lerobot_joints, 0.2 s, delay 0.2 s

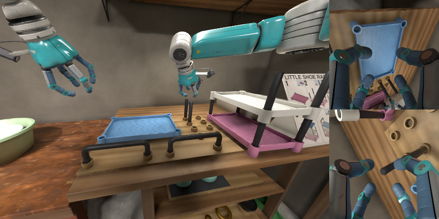R joints 78 51 -72 90 -132 98 148, 598 -334 186, 41 -53 -75, 21 85 -49, 42, tips 0 -27 123, 27 0 123, 0 28 123, -27 0 123. L joints 96 47 -82 96 -99 61 110, 560 78 235, 42 -26 -87, 77 61 19, 50, tips 0 31 123, 32 0 123, 0 -31 124, -32 0 123. Torso joints 406. Base. Head -21 20. Camera 164 -33 279, 88 -34 -34, -36 -93 0
{"right_j1.pos": 78.2, "right_j2.pos": 51.2, "right_j3.pos": -72.0, "right_j4.pos": 89.8, "right_j5.pos": -131.7, "right_j6.pos": 97.8, "right_j7.pos": 148.3, "right_grip.pos": 33, "right_thumb_x.pos": 0.0, "right_thumb_y.pos": -27.4, "right_thumb_z.pos": 122.9, "right_index_x.pos": 27.5, "right_index_y.pos": 0.0, "right_index_z.pos": 123.4, "right_middle_x.pos": 0.0, "right_middle_y.pos": 27.8, "right_middle_z.pos": 122.9, "right_ring_x.pos": -27.1, "right_ring_y.pos": 0.0, "right_ring_z.pos": 122.7, "left_j1.pos": 96.3, "left_j2.pos": 46.8, "left_j3.pos": -81.8, "left_j4.pos": 96.0, "left_j5.pos": -98.5, "left_j6.pos": 60.6, "left_j7.pos": 110.2, "left_grip.pos": 39, "left_thumb_x.pos": 0.0, "left_thumb_y.pos": 31.5, "left_thumb_z.pos": 123.1, "left_index_x.pos": 31.5, "left_index_y.pos": 0.0, "left_index_z.pos": 123.1, "left_middle_x.pos": 0.0, "left_middle_y.pos": -31.5, "left_middle_z.pos": 123.5, "left_ring_x.pos": -32.1, "left_ring_y.pos": 0.0, "left_ring_z.pos": 123.4, "t1.pos": 406.2, "forward.pos": 0.0, "left.pos": 0.0, "turn_left.pos": 0.0, "pan.pos": -21.0, "tilt.pos": 19.6}

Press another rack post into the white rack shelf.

{"right_j1.pos": 76.9, "right_j2.pos": 50.6, "right_j3.pos": -72.5, "right_j4.pos": 89.4, "right_j5.pos": -132.8, "right_j6.pos": 96.6, "right_j7.pos": 149.0, "right_grip.pos": 33, "right_thumb_x.pos": 0.0, "right_thumb_y.pos": -27.5, "right_thumb_z.pos": 122.5, "right_index_x.pos": 27.4, "right_index_y.pos": 0.0, "right_index_z.pos": 123.4, "right_middle_x.pos": 0.0, "right_middle_y.pos": 28.4, "right_middle_z.pos": 123.3, "right_ring_x.pos": -27.5, "right_ring_y.pos": 0.0, "right_ring_z.pos": 122.8, "left_j1.pos": 96.3, "left_j2.pos": 46.8, "left_j3.pos": -81.8, "left_j4.pos": 96.0, "left_j5.pos": -98.5, "left_j6.pos": 60.6, "left_j7.pos": 110.2, "left_grip.pos": 40, "left_thumb_x.pos": 0.0, "left_thumb_y.pos": 31.1, "left_thumb_z.pos": 123.0, "left_index_x.pos": 32.0, "left_index_y.pos": 0.0, "left_index_z.pos": 123.0, "left_middle_x.pos": 0.0, "left_middle_y.pos": -31.4, "left_middle_z.pos": 123.6, "left_ring_x.pos": -32.2, "left_ring_y.pos": 0.0, "left_ring_z.pos": 122.6, "t1.pos": 406.2, "forward.pos": 0.0, "left.pos": 0.0, "turn_left.pos": 0.0, "pan.pos": -20.9, "tilt.pos": 19.7}
